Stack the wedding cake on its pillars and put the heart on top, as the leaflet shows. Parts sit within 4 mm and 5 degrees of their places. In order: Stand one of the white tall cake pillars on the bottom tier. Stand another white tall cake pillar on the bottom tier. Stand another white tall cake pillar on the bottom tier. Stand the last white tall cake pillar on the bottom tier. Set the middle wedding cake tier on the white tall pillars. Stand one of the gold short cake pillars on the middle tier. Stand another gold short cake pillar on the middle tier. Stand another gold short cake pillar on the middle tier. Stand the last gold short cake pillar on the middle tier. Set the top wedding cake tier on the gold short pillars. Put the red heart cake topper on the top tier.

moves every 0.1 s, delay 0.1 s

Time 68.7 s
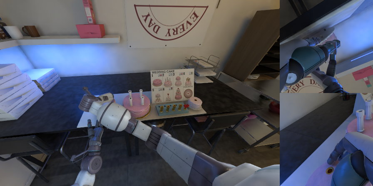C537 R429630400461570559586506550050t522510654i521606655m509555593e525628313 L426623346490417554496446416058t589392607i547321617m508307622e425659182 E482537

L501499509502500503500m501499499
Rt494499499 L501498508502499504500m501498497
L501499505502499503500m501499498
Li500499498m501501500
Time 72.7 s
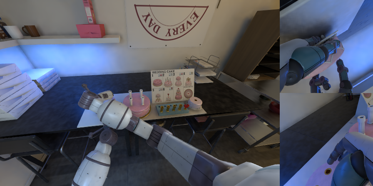C537 R429623395455571555582508557050t520510654i521606655m509555593e530628314 L432622377480432571518427435059t589392607i547319615m508306621e424658216 E482537

R505495483499493502500
R501499492499496501500 Li499502502
Li499500499
Li500499497
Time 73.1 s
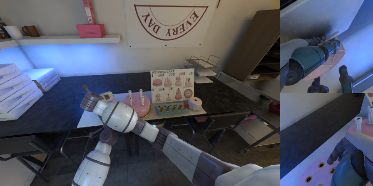C537 R430621389449570549576511564050t521510654i521606655m509555593e534630313 L432622377480432570518427434058t589392607i546321617m508306621e424658216 E482537

Li500498496
L500499500i500497494
L500501500i500497493
L500503500i500496493
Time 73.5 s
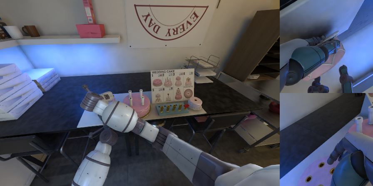C537 R430621389449571549576511564050t521510654i521606655m509555593e534630313 L432622377480432570518427434058t589392607i547320615m508306621e424658216 E482537

Li500499496
L500501501i500501499
Li500501500
Li501499499m500499498
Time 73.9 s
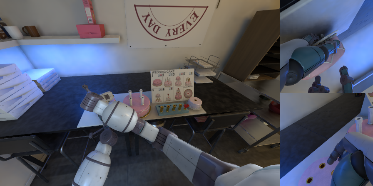C537 R430621389449571549576511564050t521510654i521606655m509555593e534630313 L432623377480431570518427434059t589392607i546319612m508306621e424659216 E482537

R501502501501501500500 Li501497498
R502506501502502501500 Li501498499
R502510501502503501500 Li500501503m499497496
R501511499 Li500502504m499498496
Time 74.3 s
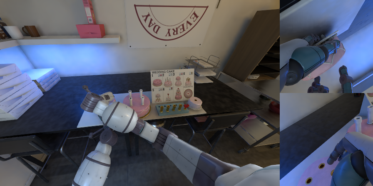C537 R431623389449569551577510562050t521510654i521606655m509555593e534632312 L432623377480432570518427434059t589392607i547318612m508307623e424659216 E482537

R500510498 Lm499497494
R500509499 L500500500502500500500
R500508499 L500500499503500501500
R500509499 L501500498504500501500m499498497
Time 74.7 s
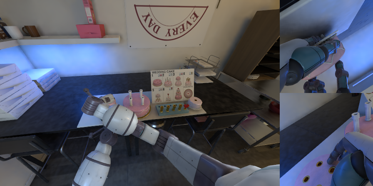C537 R431626389450569553578510562050t522510654i522605655m509555593e535633311 L432623377480431569518428433058t589392607i547318613m508308621e425659216 E482537

L500499499504500501500i499503503m499499498
R500503499500500500500t498500499 L500496499503500501500i499503504m500499499
R500498499501500500500e503498503 L500492500503500501500i499504505m499500500
R500494499502500501500t497500499 L501490499504500501500m500501502
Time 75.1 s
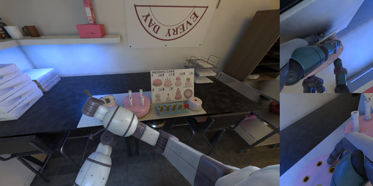C537 R431627388450568553578509562049t523511653i521606655m509555593e536633310 L433622376481428566519431430060t589392607i547317611m508305618e427660214 E482537

R501492499t497500500 L501490499i499505507m499501503
L500492499i500507509
Li500507510
Rt498499500 Li500508511m500505507
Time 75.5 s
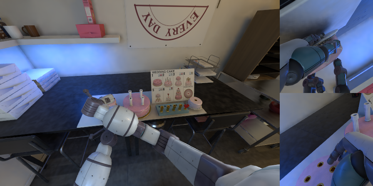C537 R431625388449567554578509562049t522511653i521606655m509555593e536633310 L433620375481427566519432429062t589392607i547317610m508302615e427660214 E482537

Li500508511m500505508
Rt497499500 Li500509511m500506508
R501501500499499500500 Li500509511m500506508
R503504504495495501500 Li500509511
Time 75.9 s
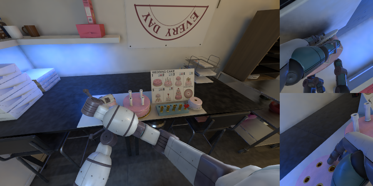C537 R431625388449567554578509562050t522510653i521606655m509555593e536633310 L433621375481427566519431430059t589392607i547319614m508305619e428660214 E482537

R505505507492493501500 L500494500504500501500m499503504
R504503504496495501500 L500492500505500501500m499503503
R502499499501498500500t496502500 L500491499507499501500e500500503
R500497496504499499500 L499490497508499501500e495499504
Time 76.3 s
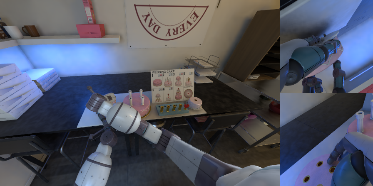C537 R432625390444569546574515566051t522509653i521605655m509555593e538633311 L433621375481427565519432429059t589392607i547320615m508305620e428660214 E482537

R499496496505500499500t496503500 L499490496509499501500m500503503e492497504
R500497497504500500500 L499490497508500501500i500506507e493497504
R501499498503500500500 L500492498507500501500m500503503
R501502499502500499500t496504500 Lm500503503
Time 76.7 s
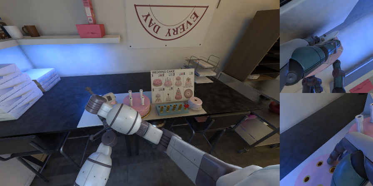C537 R432622389444566550573511567051t522509653i521605655m509555593e540633311 L433619374480423560519437425059t589392607i547320616m508305620e427659214 E482537

L500494500m500503502
Rt496504499 Lm500502501
Rt496504499 Lm500501500
R501502499500499499500 Lm500500499
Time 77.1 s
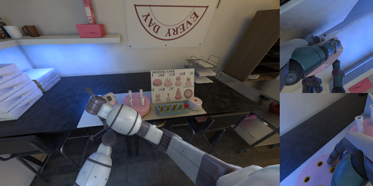C537 R432622389445566551573510567050t521510653i521605655m509555593e540633311 L433618374480422559519438424059t589392607i547320615m508305619e427659214 E482537

R502500500498498499500 Li501506507m500500498
R503498500498498499500 L500493500504500502500m500499497
R502495499501499500500 L500491499506500502500i501505507m500499497
R501491497504499500500 L500489497508499502500m500499496
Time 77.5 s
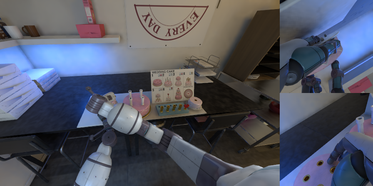C537 R433621388444566549572511569049t521511653i521605655m509555593e541633311 L433617373480421558519439423060t589392607i547320615m508304617e426659214 E482537

R501486496506499500500e505497504 L500485496509499502500m500499497
R502482495507500501500e505496505 L500480496510500502500i500506507m500499497
R502478495507500501500e504496505 L501476496510500503500m500499497
R502475495507500501500t496502500e502496505 L501473496510500503500m499500497
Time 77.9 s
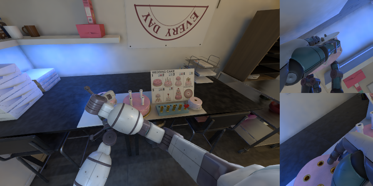C537 R433613387442561554572506570048t521512653i521605655m509555593e542632313 L433611371481415550520447418061t589392607i547319614m508302615e424658216 E482537

R503472496507500501500t497502501e502494507 L502471496509500503500
R504471496506500501500e501493508 L504469497508500502500m499502501
R507469498t498499500e500491509 L507465499506499502500
R510466499t498498500e499489511 L511461500i499508511m499504505
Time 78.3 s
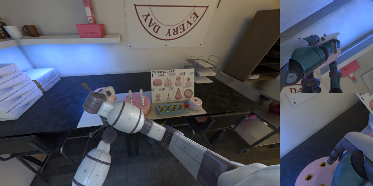C537 R435602386441556558572502570046t520514654i521605655m509555593e543629315 L435601370483412544521453414062t589392607i548318612m508301610e423658217 E482537

R514466500t498497500e501488512 L514461500504500501500i499509511m499504507e500497517
R519470500501501499500e505490510 L519465501504501501500i499509512m499505508e489493520
R524476501501502499500t498497500e511493508 L524471501504502501500i499509511m499506510e491493519
R530484501500502499500e517496505 L529479501503503501500i499509511m499507511e491493519
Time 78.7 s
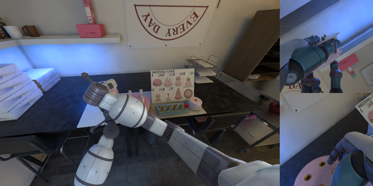C537 R441588386442555559572502569048t521512654i521605655m509555593e544625320 L441587370483412544521454414061t589392607i548319614m508303614e425658223 E482537

R535493500500503499500e522501501 L533488501503503501500m500508511e491494518
R537497501500504500500t499499499e525503499 L534491501504503502500i498508509m500506508e495494517
R536501501500504499500e527504497 L534495501504503501500i498507508m500505507e492493518
R536501501500503499500t499499499e527504496 L533496500503503501500e495494517
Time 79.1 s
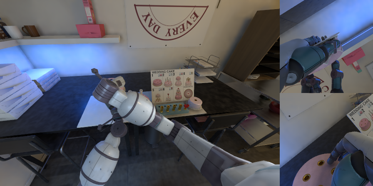C537 R457585386445556562575502566052t520508653i521605655m509555593e555625320 L457585371485412544517453413058t589392607i547321616m507306620e423655230 E482537

R536501501501503499500t501504500i501496500m500499499e528503496 L533496500503503501500i498506507e504497514
R537502501501504499500t501508500i501493500m500499496e528503495 L534497500503503501500i499505507
R537501501500504500500t501507501i501495500e527502495 L535495501504503501500i499505506
R536501500500504500500t500501500i500503500m500500501e527501494 L535496501504504501500m501505506
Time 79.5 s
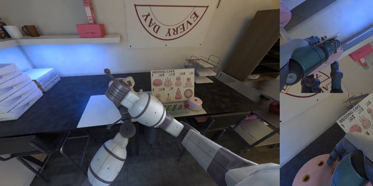C537 R471585387447556564578501563046t522511653i522601655m509554591e564627318 L469585371487412545513453413058t589392607i547320616m507306620e426655234 E482537

R536502500500504499500t498498500i499506500e528501493 L533496501503504501500i499505506
R536502500500504499500t496497500e528501493 L533495501503503501500i499502503
R535502501500504499500t495497500i499504500e527501492 L533495501504503501500t501501500i499501501
R532502501500503499500e525500493 L531495501504503501500t500500499m501503504
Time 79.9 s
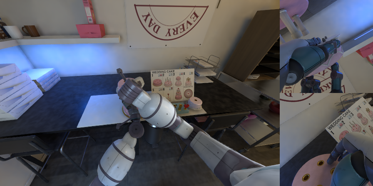C537 R488586387451556567581502558048t523512653i521606655m509554593e578627315 L486585372489412546508453412058t589392607i547321617m508307621e436656238 E482537

R526501500500503499500t496497500e521499494 L524495501
R518502500 L517496500504502501500i498501501
R508501500t495497500i500499500 L508495500i498501500
Li498501500m501503505
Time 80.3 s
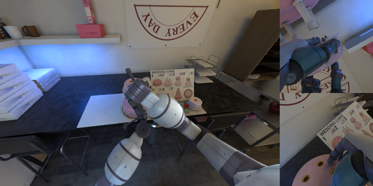C537 R496586388452556568583502556050t523510653i521607655m509554593e584627313 L493585372491412546506454412058t589392606i547321616m508306621e439656239 E482537

R499502499 Li498500499
Rt495498499 Li498500498
Ri500499500 L500495500503500500500i499499497
R500502500499500498500t495499499 L500496501502500499500i499498496
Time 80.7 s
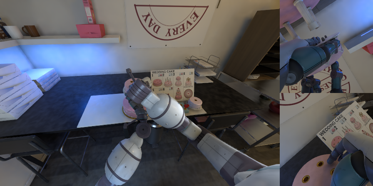C537 R496586388453556568583501556050t522509653i521606655m509554593e585627313 L494585372491412547506453412058t589392606i547320616m508306621e440656239 E482537

R499504501497500497500i500499500 L499497502501500498500i499497494m500503504
R498506503496499496500i500499500 L498498503500500497500i499497494
R498506503495499495500t496500500 L498500504500500496500i499497493
R499506503496500496500t497501500 L499499503500500496500i500497494
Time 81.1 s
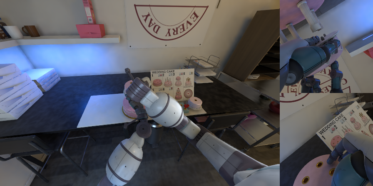C537 R496588389456562565583500556051t519509653i522605655m509554593e583626314 L493587374487415551504448414060t589392606i547317612m508305619e443656238 E482537

R499504502497500497500t498501500 L499498502i500497494
R499502500t499502500i499500500 L499497501502499499500m501506507
Rt500502500 Li500498495
Rt501502500 L500495500i500498495
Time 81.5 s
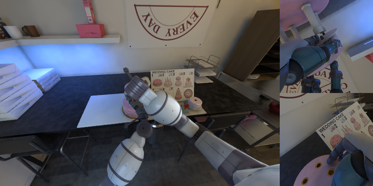C537 R495589389457564563583499556050t519510653i522605655m509554593e582626315 L493588374485417553503446416061t589392606i547316610m508304618e444657238 E482537

Ri498500499 Li500498495m500507509
Rt501501500i498501499 Li500498495
Rt501501500 Li500498495m500508509
Rt501500500 Li500502503m500508508
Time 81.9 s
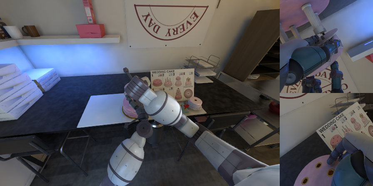C537 R495589389457564563582499557048t520511653i522605654m509554593e582626315 L493588374485417554503446416061t589392606i547316610m508305619e445657238 E482537

Rt501500500 L499496500i500503504
R501501499 L499498500i501501502m499507507
R501502499 L500501500i500501502
R502503498i500501501 L500503500504500500500i500501501m499507508
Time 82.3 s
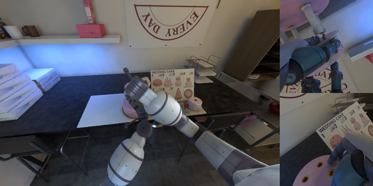C537 R496590389457565563583499556049t521511653i520605654m509554593e582626315 L493588374485416553503446416060t589392606i547318613m508305618e445657238 E482537

R502504498 L500504499i499502503m499507510
R502503498 L499504499i499504505m499508510
R501502498 L499503500m499508511
R501502498 L500502500i500505506
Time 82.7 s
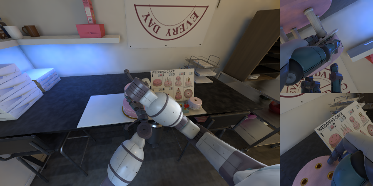C537 R496591389457565563583499556049t521511653i520606655m509554593e583627314 L493591374485416552503447415059t589392606i547318613m508306620e444657237 E482537

Ri501500500 L500502500
R501501499 L500502500i500504505
Ri501499500 L500500500
R500500499 Li500502503
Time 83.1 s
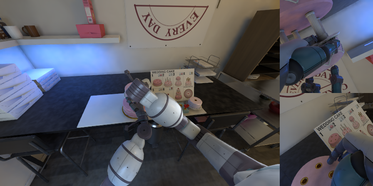C537 R497592389457565563583499556049t521511653i521606655m509554593e584627313 L493593374485416552503447415058t589392606i547320615m508307621e444657236 E482537

hold
L499497499m499506508
hold
Li500501502m498506508
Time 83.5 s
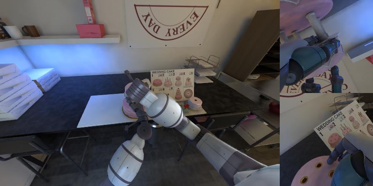C537 R497592389457564563583499556049t521511653i522605655m509554593e584627313 L493593374485416552503447415058t589392606i547320616m508306621e444657236 E482537

R500499499 L500497500
hold
R500499499 Li500501501
hold
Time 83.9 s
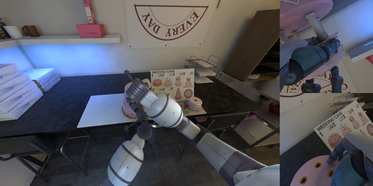C537 R497592388457564563583499556049t521511653i522605655m509554593e584627313 L493593374485416552503447415058t589392606i547320616m508307622e444657236 E482537

Lm498505506
Li501498498m498505505
R500496499e501496504 L500498499i501498497m499504504
R500490499 L500501499
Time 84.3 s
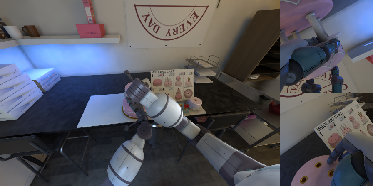C537 R497592388457564563583500556049t521511653i522605655m509554593e584627314 L493593374485416552503447415059t589392606i547320615m508306620e444657236 E482537

R501484499 L500505498m499505506
R502482500 L501507494
R506483500t501504500i500498500 L503507489
R516487501t501507500i500495500e511493503 L504508484m500502503e496503489
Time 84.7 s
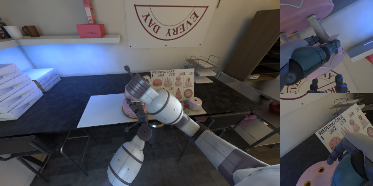C537 R497586388457564563583499556049t521511653i522605655m509554593e583625316 L493595373485415551503448414058t589392607i547319614m507309624e443657236 E482537

R529490502t501510500i500492500e524493498 L505508479t499499500i499500500m500499500e495504485
R543493503t500511500i500490500e537495490 L505506473m501496496e496505480
R551494503t500510500i501489500e545495483 L505503467m501496495e496506475
R555495503t500503500i500495500e550494479 L504502462e495506471
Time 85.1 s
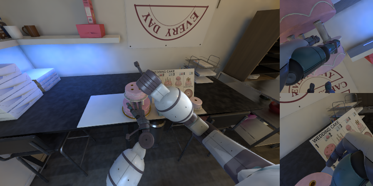C537 R514582390457564563583499556031t521523653i522594655m509554593e597622313 L495598361485415551503448414058t588391607i547319614m508307622e441660226 E482537

R555499502499498499500t500497500e553493474 L503501460e495506470
R555505501499495498500t500499500i500498500e559491466 L503501459e493505469
R553511500498492498500t500499500e562488458 L498500462501501502500
R549517498497490497500t500510499i501489498m500500498e561485453 L487496470502504506500
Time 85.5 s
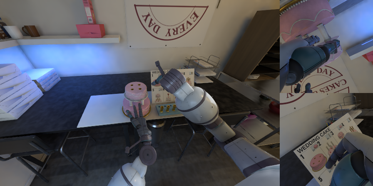C537 R534583390455566560579499561030t522522653i522591655m509554593e615619304 L496599346485415551503448415058t588391607i546319614m508307622e440661216 E482537

R544520497497488496500t500501500i500499500m499500500e557482451 L476493477502506510500
R539521497498487496500t500503500m500500501e547487449 L468491483503507512500
R537522497497487496500e527504450 L466490486503508513500
R539524496497487496500e509519451 L466488489503509514500
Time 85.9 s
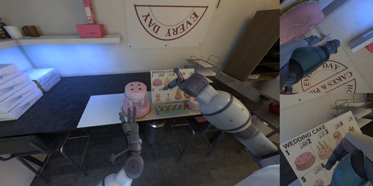C537 R554592388449572547565497576025t521526653i522589655m509554593e640614279 L485595336506413549502451413058t588391607i546319614m508307622e413656205 E482537

R543527496497486495500e511514450 L465488490503509515500
R547529496497484495500e521498451 L465489492503508516500
R549527496497484495500e524487456 L468490497504506518500
R548528495496484495500e521485463 L473493503504504519500
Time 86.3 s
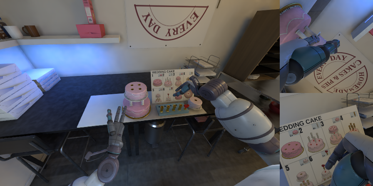C537 R572604386445578531546497589025t522527653i522589655m509554593e648615259 L472591332532416544503455411058t588391607i546319614m508307622e385642202 E482537

R547529496496484495500 L477495508505503518500
R542531497496485495500 L480497511505503518500
R532533498497488496500 L483498514505502519500
R519532499498492497500 L485498516505500519500
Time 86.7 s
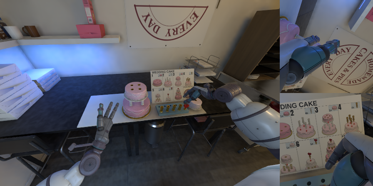C537 R589617384446583514525500597025t522527653i522589655m509554593e653609248 L464590336555425536510463408058t588391607i546319614m508307622e370629204 E482537

R506529500499496498500 L486499518505500518500
R499521501500498499500 L487499519506500518500
R498510501 L488500520506499519500
L490501520506499519500
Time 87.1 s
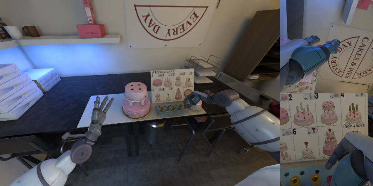C537 R591626384447584511521500598025t522527653i522589655m509554593e653611247 L460590343572437531518474405058t588391607i546319614m508307622e363621208 E482537

L490500520506499518500
L490499520506499518500
L491499520505499519500
L491500520505499519500
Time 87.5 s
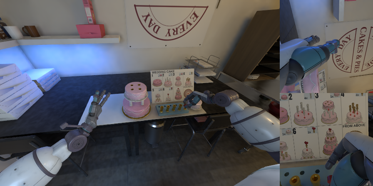C537 R591626384447584512521500598025t522527653i522589655m509554593e653611246 L457591352587459527525490404058t588391607i546319614m508307622e356609218 E482537

L491500520506499519500
L491499519506499519500
R500500500 L490499520505499518500
L491499520505499518500
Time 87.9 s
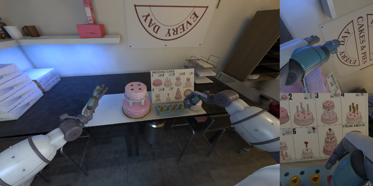C537 R591626384447584512521500598025t522527653i522589655m509554593e653611246 L454592359594479526527503404058t588391607i546319614m508307622e352601223 E482537

L492499519506499519500
L492499519506499519500
L492499519506499519500
L492499520506499519500
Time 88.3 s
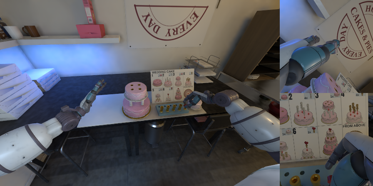C537 R591626384447584512521500598025t522527653i522589655m509554593e653611247 L450593369596505526525521405058t588391607i546319614m508307622e347587233 E482537

L492499519505499519500
L493499519505499519500
L493499519506499519500
L493499519506499518500
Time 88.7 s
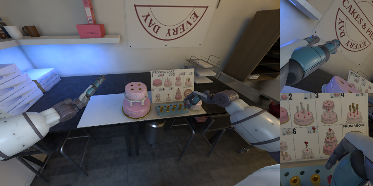C537 R591626384447584512521500598025t522527653i522589655m509554593e653611247 L447594377591528529518535408058t588391607i546319614m508307622e346575240 E482537

L494499518505499518500
L495499516505499516500
L496499512504500513500
L496500508502500508500
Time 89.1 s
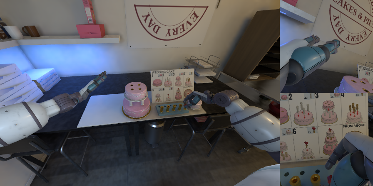C537 R591626384447584512521500598025t522527653i522589655m509554593e653611246 L444594384584544532511544411058t588391607i546319614m508307622e346568245 E482537

L498499504501500504500
hold
hold
hold
hold
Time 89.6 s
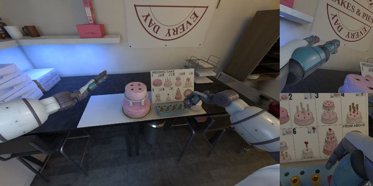C537 R591626384447584512521500598025t522527653i522589655m509554593e653611246 L444594385581548533508546412058t588391607i546319614m508307622e346563247 E482537

L501500500
R500501501
L501500500
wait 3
R495505501
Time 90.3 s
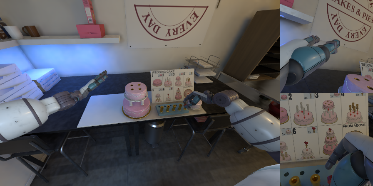C537 R591626384447584512521500598025t522527653i522589655m509554593e653611247 L444594385581548533508546412058t588391607i546319614m508307622e346564247 E482537

R489511502
R486513503
R486512503
R488508503
